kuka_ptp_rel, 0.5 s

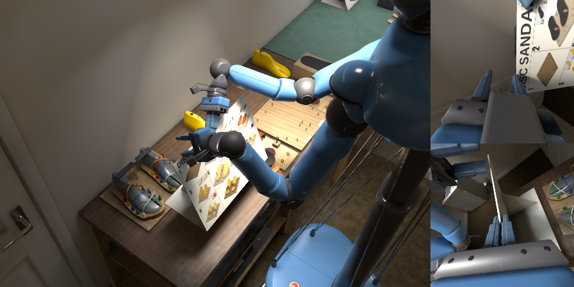R joints -34 45 67 52 -97 152, 492 279 1219, -34 71 -61, 87 -2 -50, 7. L joints 40 11 138 32 -99 -125, 496 412 1274, 82 0 -57, -55 26 -79, 44. Torso joints 835. Base. Camera -118 1072 2285, 40 -54 -75, -80 -60 0

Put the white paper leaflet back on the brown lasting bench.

R: PTP_REL {A1 0.14, A2 -0.16, A3 0.33, A4 0.12, A5 -0.16, A6 0.04}
R: GRIP(4.3)
L: PTP_REL {A1 -0.26, A2 -0.05, A3 0.23, A4 -0.23, A5 -0.07, A6 0.14}
SET_base({forward 0.0, left 75.7, turn_left -0.09})
